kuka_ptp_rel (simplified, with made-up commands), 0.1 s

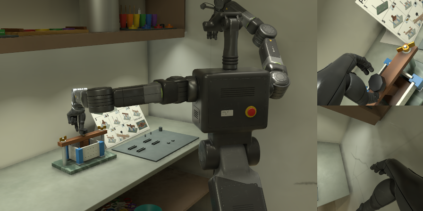R joints 128 14 -83 49 -94 95 -146, 563 -114 1408, 0 0 -100, 100 0 0, 96, tips 15 -12 123, 21 106 124, 4 106 125, -13 107 122, -28 104 102. L joints 92 111 -99 98 86 -46 4, 307 637 986, 0 0 -100, -96 -27 0, 48, tips 12 -13 124, 23 -76 125, 6 -76 125, -10 -42 57, -22 -41 52. Torso joints 347. Base. Camera -1398 560 1515, 96 -18 -24, -18 -98 -1

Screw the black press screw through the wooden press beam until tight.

R: PTP_REL {A1 0.00, A2 0.09, A3 0.01, A4 0.09, A5 0.01, A6 0.00, A7 0.01}
L: PTP_REL {A1 -0.01, A2 -0.94, A3 -0.02, A4 -1.21, A5 0.41, A6 0.05, A7 -0.40}
L: GRIP(34.7)
L: SET_thumb({thumb_x 1.4, thumb_y -1.4, thumb_z 0.0})
